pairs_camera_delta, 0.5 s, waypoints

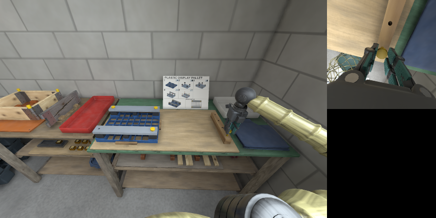R 406 124 717, 0 82 57, 100 2 -3, 27. Base. Head -31 35. Camera 627, 0 -82 -57

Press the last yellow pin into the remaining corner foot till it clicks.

position x=-11 y=-53 z=-36 rotation rx=+1.0 ry=+0.2 rz=-0.2 grip=-6 | base forward=+0 left=+0 turn_left=+0.0 | head pan=+0.1 tilt=+0.0
